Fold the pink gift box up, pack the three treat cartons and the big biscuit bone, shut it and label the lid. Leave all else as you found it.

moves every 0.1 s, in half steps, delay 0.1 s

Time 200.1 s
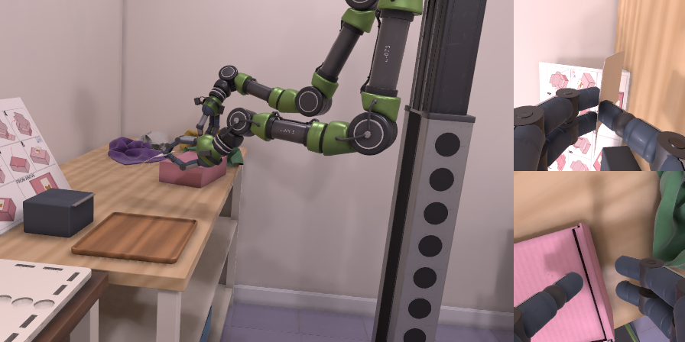C513 R457568690480598506546504589026t500478646i512521646m488521646e550526660 L444564586404517521517598496000t500505644i512494646m488494646e571532534

L551494683500508500500
L551494683500510500500
L551494683t500479488i500519490
L550500677500508500500
L550504672
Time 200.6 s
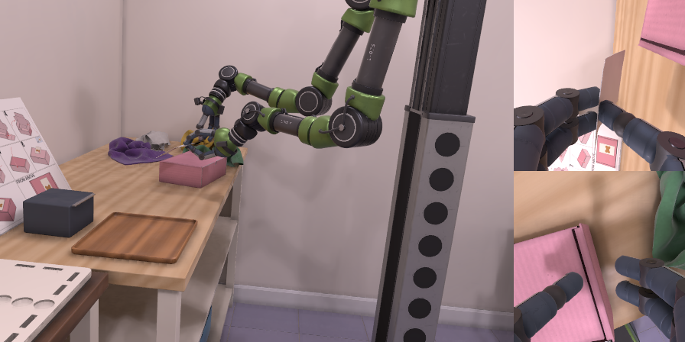C513 R457569690480598506546504589026t500478646i512521646m488521646e550526660 L453564623405517525517598495000t500506644i512494646m488494646e563531544

L553508663
L552510652
L548512632501502499500
L540510606
L528506568
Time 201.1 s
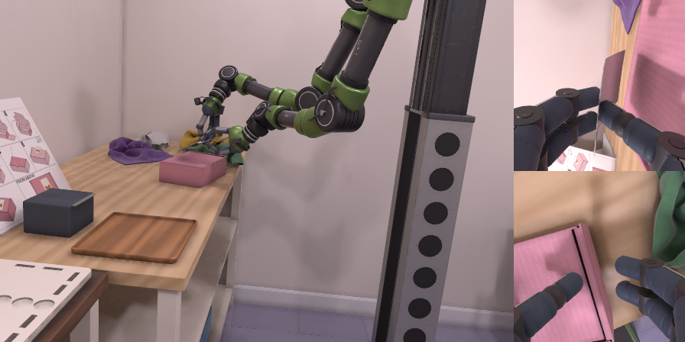C513 R457569690480598506546504589026t500478646i512521646m488521646e550526660 L463566653405517527516599495000t500506644i512494646m488494646e555525563

hold
L506500511
hold
hold
hold
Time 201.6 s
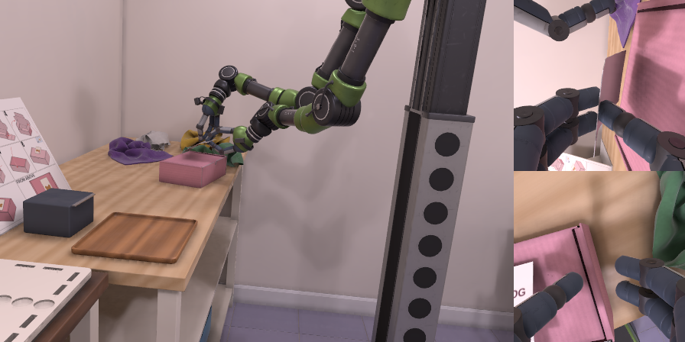C513 R457569690480598506546504589026t500478646i512521646m488521646e550526660 L465567660405518527517598495000t500506644i512494646m488494646e554522570

R497498495492488500500 L501502499
R489496488483476501500 L501508499
R482494475476466503500 L500514497500502500500
R475496462473464500500 L500520497499502499500
R465504434477472496500 L498526496495502485500
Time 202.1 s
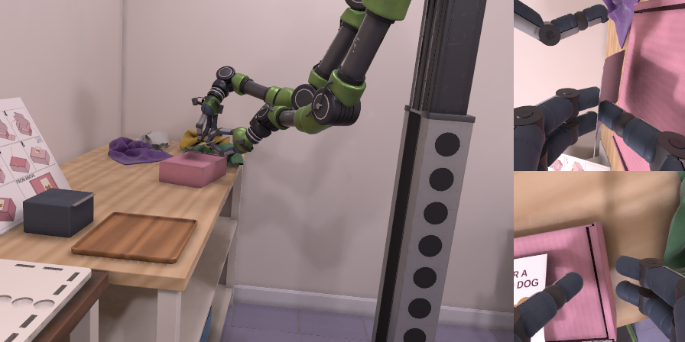C513 R455568687479598495534512593026t500478646i512521646m488521646e547524662 L465568660406518528517598495000t500506644i512494646m488494646e554522570

R458514409482484487500 L500530497491500468500
R459522402489494482500 L500530497489500458500
R465526407493498481500 L501528499488500457500
R475526426495500485500 L504522498488502457500
R483528447496500486500 L506518500489502461500
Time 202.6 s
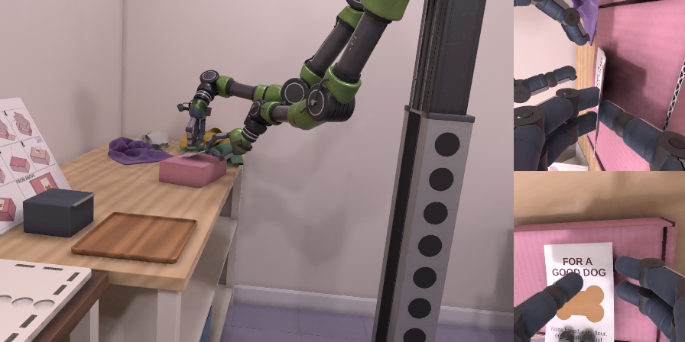C513 R447572671490598483527519594026t500478646i512521646m488521646e538520662 L465575660412539526537592489000t500506644i512494646m488494646e550520573

R491536468 L506510500493500472500
R496544483 L503504500t500484492i500515493m500516493
R500534492 L497496500t500495498i500505498m500505498
L490490499t500501500i500499500m500499500
R504512496 L489488501t500502500i500498500m500498500
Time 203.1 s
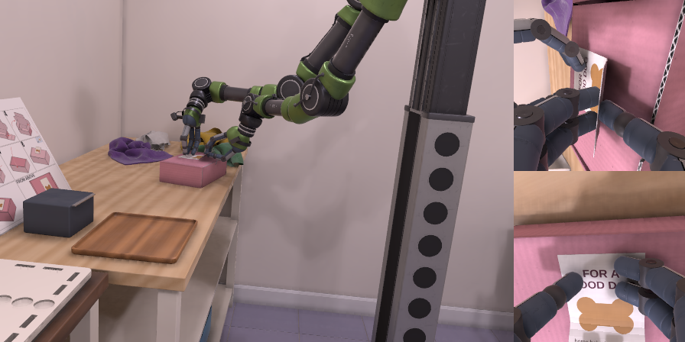C513 R445578666494598482528519594025t500478646i512520646m488520646e533518661 L465577660419553524550585485000t500506644i512494646m488494646e547517576

Rm500502501 L492490500t500500499i500500499m500500499
L512494495t500501500i500499500m500499500
Ri500502502m500503502 L536496487t500504500i500496500m500497500
Ri500503502m500504502 L557496481t500513501i500488501m500488500
L563496478t500514501i500490501m500489500
